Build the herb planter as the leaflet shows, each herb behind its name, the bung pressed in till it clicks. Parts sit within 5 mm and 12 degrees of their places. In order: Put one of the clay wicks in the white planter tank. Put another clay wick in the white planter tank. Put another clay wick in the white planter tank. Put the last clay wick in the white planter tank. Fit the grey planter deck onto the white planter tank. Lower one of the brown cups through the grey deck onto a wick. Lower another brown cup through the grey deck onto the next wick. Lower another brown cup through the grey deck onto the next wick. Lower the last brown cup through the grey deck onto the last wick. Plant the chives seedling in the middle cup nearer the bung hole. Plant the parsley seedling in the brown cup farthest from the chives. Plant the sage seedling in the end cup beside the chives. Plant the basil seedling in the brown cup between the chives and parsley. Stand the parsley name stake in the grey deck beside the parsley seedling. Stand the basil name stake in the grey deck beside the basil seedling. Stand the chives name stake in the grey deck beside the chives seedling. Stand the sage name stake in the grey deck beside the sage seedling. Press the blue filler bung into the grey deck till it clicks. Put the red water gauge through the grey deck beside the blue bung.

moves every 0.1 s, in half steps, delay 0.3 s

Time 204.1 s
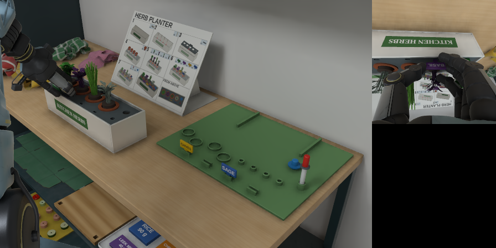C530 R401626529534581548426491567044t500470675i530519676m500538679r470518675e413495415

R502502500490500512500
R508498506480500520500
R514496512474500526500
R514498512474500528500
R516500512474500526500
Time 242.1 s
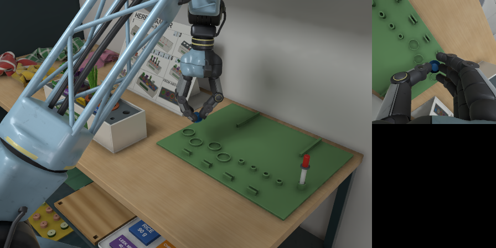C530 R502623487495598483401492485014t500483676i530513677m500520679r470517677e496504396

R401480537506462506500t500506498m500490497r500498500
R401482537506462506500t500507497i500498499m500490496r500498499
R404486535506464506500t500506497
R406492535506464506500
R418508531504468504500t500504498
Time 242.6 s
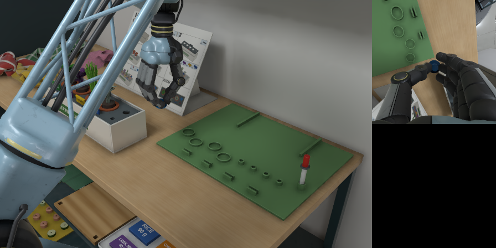C530 R474616498496599487415490449013t500484676i530512677m500520679r470515677e491503401

R436524525504474504500t500503499i500501500r500501500
R460532515502486504500t500502500i500501501r500502501
R484532506502494502500t500502500i500502501m500491497
R494524502t500501500m500492497r500502501
R498514500t500502499
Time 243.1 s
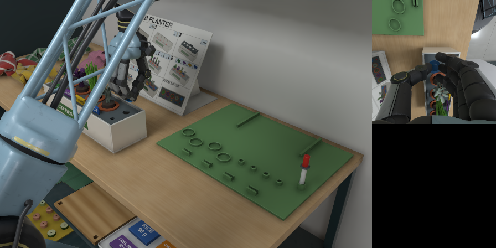C530 R455619504496599489430490429013t500484675i530512676m500520679r470515676e487507409

Rm500492497
hold
hold
hold
R500510498
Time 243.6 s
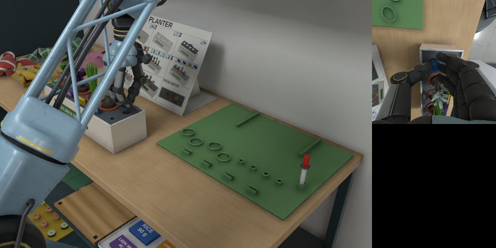C530 R454623505496599490431490428014t500482676i530513677m500520679r470516677e488508410

R500518496
R500522498
R500520500
R500516500
R500512500
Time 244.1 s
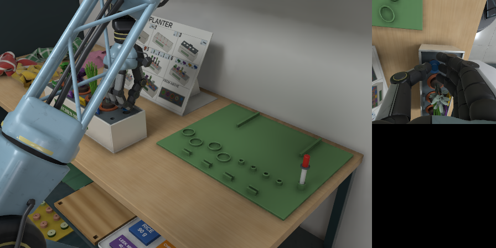C530 R454626505495599490431490428014t500483676i530513677m500520679r470516677e488509411

R500510500
R500508500t500504498m500495498
R502508500t500505499m500494499
Rt500505498m500493498r500499500
Rt500505499i500499500
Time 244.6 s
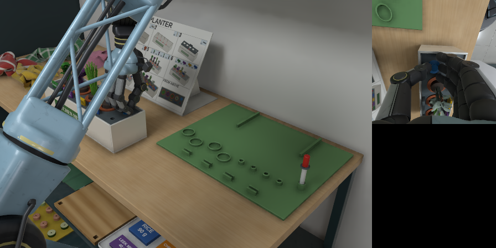C530 R454629505496599490431490428013t500483675i530513677m500520679r470516677e488510412

Rt500505498m500491497r500498499
Rt500507498i500498499m500490497r500498499
R498500500
R500494498
hold
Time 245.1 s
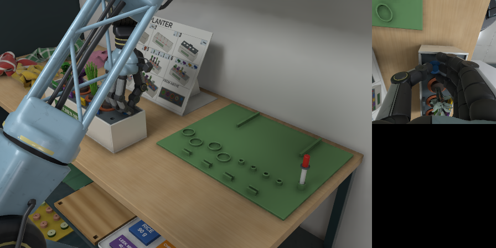C530 R454629505495599490431490428012t500486674i530512677m500521679r470515677e489510412

R504496496
R506498494
R506500494t500505498m500491497
Rt500502500i500501501m500492498r500501501
R502504498i500502501r500502501
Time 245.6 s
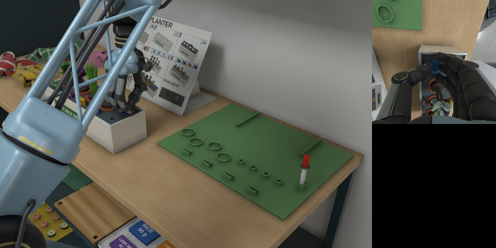C530 R455628504495599490431490428012t500486675i530511676m500521680r470514677e489510411

R500506500t500502499i500501501
R496506502m500493498
R494506504
R494506506m500492498r500499500
R494504504t500505499i500499500
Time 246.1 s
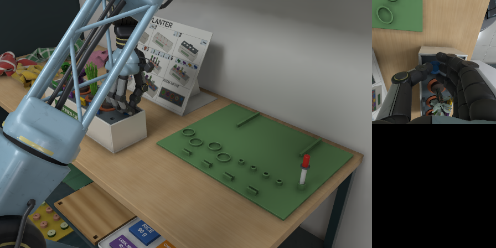C530 R455629504495599490431490428012t500485675i530513677m500521680r470516677e489510411

R494504504t500506498m500491497r500498499
Ri500499500
Rt500506498
Rt500505498i500501500
Rm500492497r500501500
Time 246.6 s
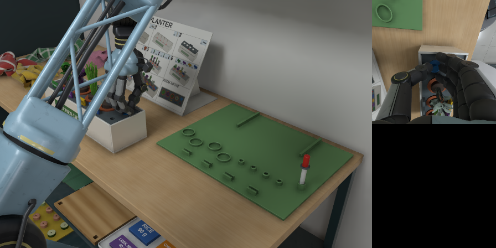C530 R454629505496599490431490428013t500485675i530512677m500521680r470514677e488511412

R498504502
R498510502e508506502
R496514502t500506498i500500501m500491497r500499501e508508504
R496520502t500507497m500490496r500498500e506508504
R496524502t500508497i500499501e506510504
R498528502i500498500
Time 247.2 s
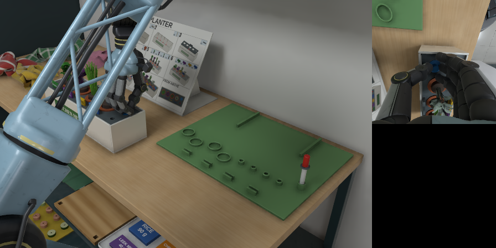C530 R454629505496599490431490428013t500485675i530512676m500521680r470515677e489511413

R498532502
R498532502m500489497
R498532500
R496532500
hold
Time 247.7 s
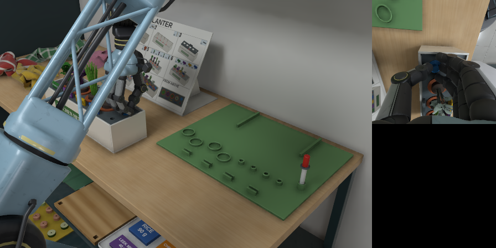C530 R454630505497599489430490429012t500486674i530512675m500522680r470513677e489512414

hold
R496522500t500505499i500499502m500490497r500501500
R496510500t500503499m500491497r500502500
R496502500504498502500t500502500i500500502m500492498r500502501
R498498500t500502500i500501502r500502501
R498494500t500502500i500502502m500494498r500502501
R498492502
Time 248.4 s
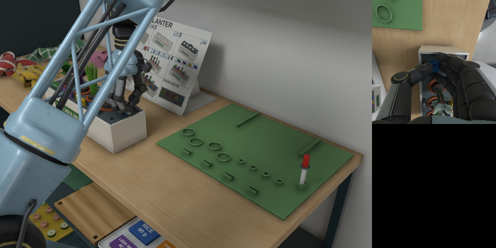C530 R454629505497599489431489429013t500485675i530512676m500521680r470514677e488511413

R498492502t500503499
R498492500t500503499m500496499r500501500
hold
Rt500502499
Ri500501500
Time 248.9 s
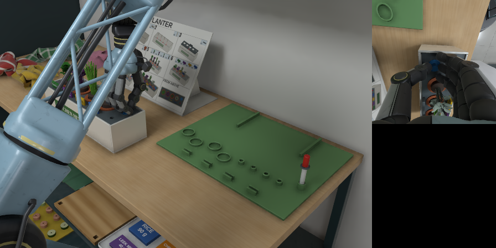C530 R454628505496599490431490428013t500483676i530513678m500519680r470516678e488510412

hold
hold
R500502500
R502508500t500502499m500498499
R502510500t500501500m500499500
R500506500t500499500m500501500
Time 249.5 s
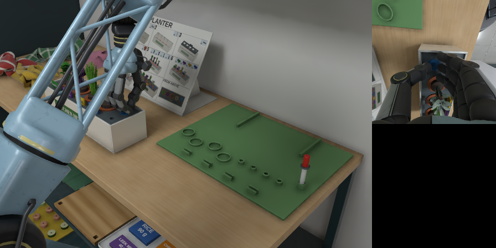C530 R454628505496599490431490428012t500483676i530514678m500518679r470517678e489510412

R500494500t500498501i500501500m500501500r500501500
R500476498t500498500i500502500m500501500r500502500
R506452496500502500500t500498500m500501500
R516440490500506500500t500495500i500505500m500502500r500504500
R540444477500512500500t500493500i500508500m500505499r500507500
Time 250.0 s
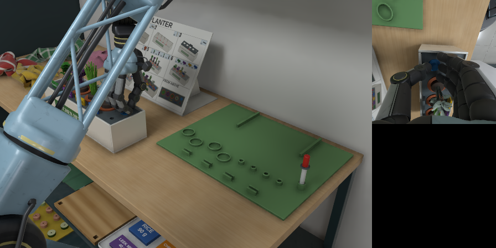C530 R454627505496599490431490428015t500482676i530515678m500520679r470518678e488510411

R563458461500518500500t500493500i500508500r500507500
R583472449500524500500m500503499r500504500
R591484445502528502500t500499499i500501500m500499499r500499500e527472432
R595496445502528502500e527478432
R597500443500528500500t500501500e523480438
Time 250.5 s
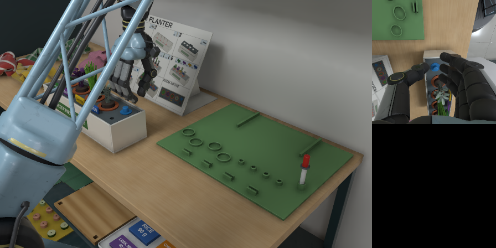C530 R466614498495600492423491437027t500474676i530524678m500525679r470525678e489501399

R597502443500528500500
R595502443500530500500
R597504443500530500500
R595506443500528500500
R595506445502528500500
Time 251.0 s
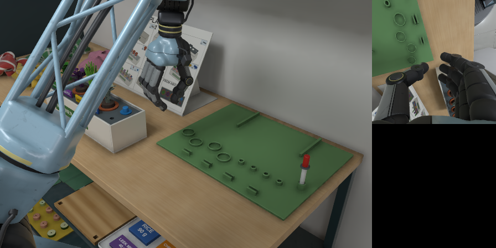C530 R490614483492600495409491459025t500475676i530523678m500523678r470523678e495495382

R597506445502530498500
R597508443500530498500
R595508445500528500500
R599508445500528500500
R599506447500528498500
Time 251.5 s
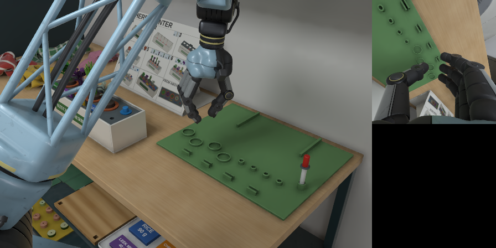C530 R515616469492600498402492485025t500475676i530523678m500523678r470523678e498493370

R597506447500530498500e520508466
R597506449500530498500
R601508449500528500500
R599506453500528500500
R599508457500528498500
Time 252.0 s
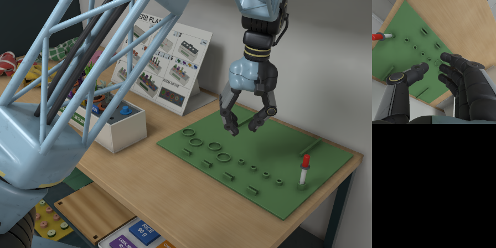C530 R541617455492600501401492511025t500475676i530523678m500523678r470523678e503494361

R601508457500528498500
R590512465500524500500
R574516473500520500500
R548520483500514498500
R524520490498508498500
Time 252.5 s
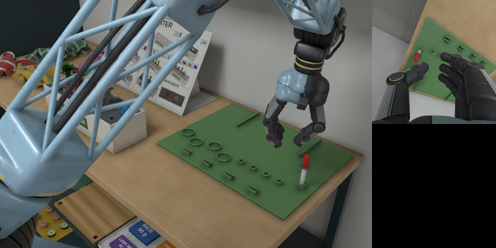C530 R566620444492600503407491535025t500475676i530523678m500523678r470523678e511500357

R510514496
R504508500
R500504500
hold
hold
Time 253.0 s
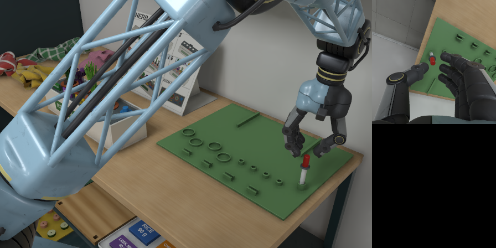C530 R573624441492600503409492541025t500475676i530523678m500523678r470523678e514503358

hold
R500514498
R500528496t500502500i500499500m500499500r500499500
R500534496t500502499i500499500r500500501
R500528498t500503499r500499500
R500520500t500501500i500498500m500498500r500499500
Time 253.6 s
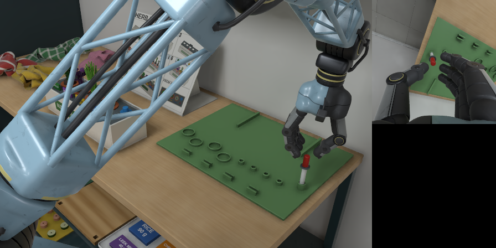C530 R573626441493600503409492541025t500475676i530523678m500523678r470523678e515504358

R500512500t500502500i500499500m500499500
R498506500
Rt500500501
Rt500499500r500499500
Rt500501500i500499500m500499500
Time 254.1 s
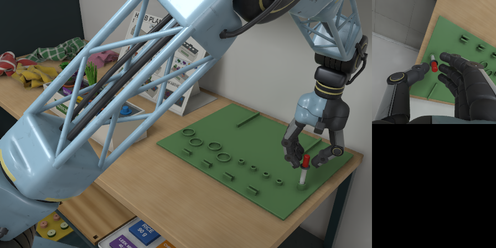C530 R573632440493600503409492541020t500478675i530521678m500521678r470522678e517506359

Rt500505500i500496500m500496500r500495500
hold
Rt500505500i500496500m500496500r500495500
Rt500505500i500496500m500496500r500495500
Rt500501500i500496500m500501500r500495500
Rt500499500i500496500
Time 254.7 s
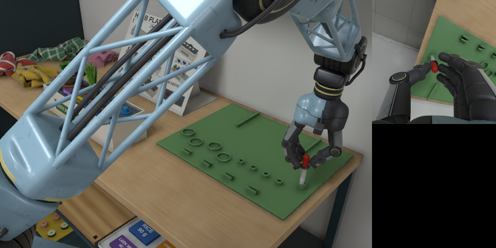C530 R573632440493600503409492541013t500482676i530518678m500518678r470517678e517506359

Rt500503499i500501500m500498499r500500499
Rt500503499
Rt500504499i500501500m500496500r500501500
hold
hold
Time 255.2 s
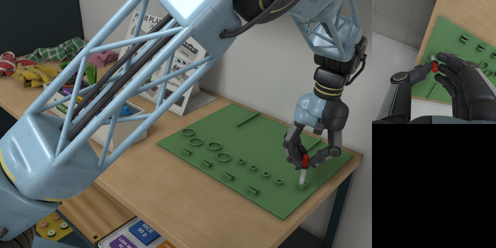C530 R573632440493600503409492541012t500483676i530515678m500519678r470513677e517506359

R500486500
R500472500t500502499m500497499
R500460500
R496458500500502500500
R482460506500508502500
R460464511498518502500e472474500
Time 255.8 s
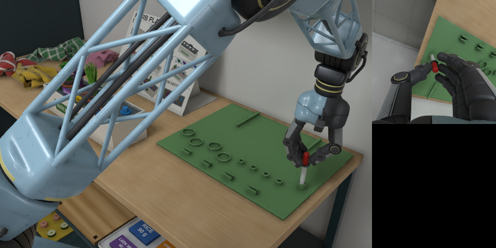C530 R573628440493600503409492541012t500484676i530515678m500519679r470514678e515504358

R434474519496528502500
R418482525494534504500
R410486529494538506500
R410488529494540506500
R412488529494538506500
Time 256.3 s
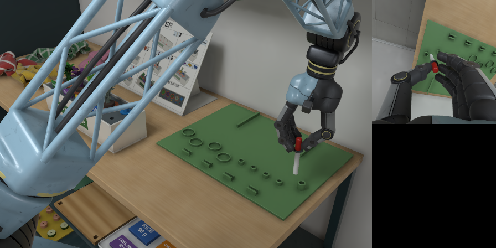C530 R561619444492600502418492557012t500484676i530515678m500519679r470514678e506496360

R412484531494538508500
R414482533494538508500
R414482533496540508500
R414482533496540508500
R416482533496538508500
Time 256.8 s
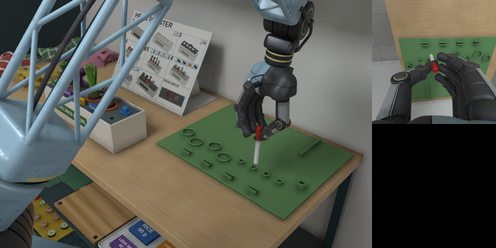C530 R540616451488599501441492580012t500484676i530515678m500519679r470514678e494489366

R416480533498538510500
R416480533498538510500e468484504
R416478533498538510500
R416480533500538510500
R416480533500540510500
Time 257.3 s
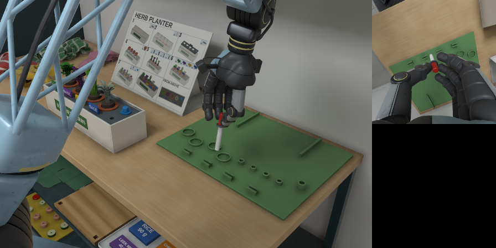C530 R518611460482598503474492596012t500484676i530515678m500519679r470514678e483484369

R416480531500540510500
R418480533502538510500
R416482533502538510500
R416482533504538510500
R416482533504538510500
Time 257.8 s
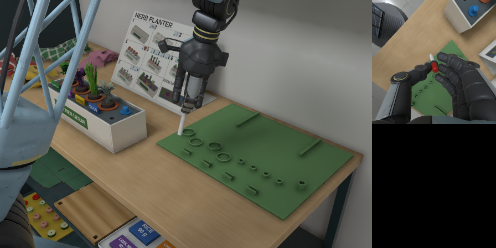C530 R496606469477597510509492599012t500484676i530515678m500519679r470514678e473479370

R416484533504540508500
R416486533504540508500
R416490533506538508500
R418494531506538508500
R426508527506534508500
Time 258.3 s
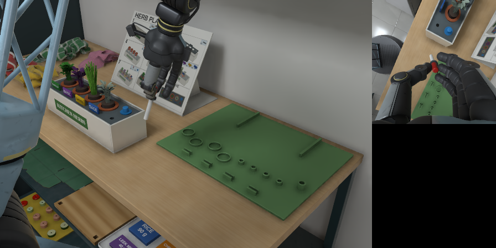C530 R473602478475595521544492589012t500484676i530515678m500519679r470514678e461475369

R436522523504528506500
R462532515504518504500
R480534508502510502500
R494526502
R498516500
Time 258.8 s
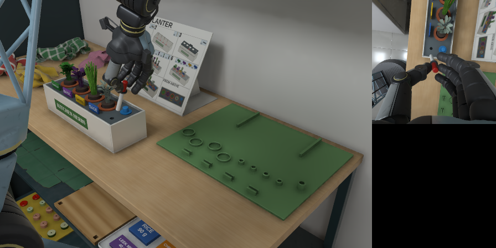C530 R455603485477592531569492572012t500484676i530515678m500519679r470514678e454474370

hold
hold
hold
hold
R490506508508502496500
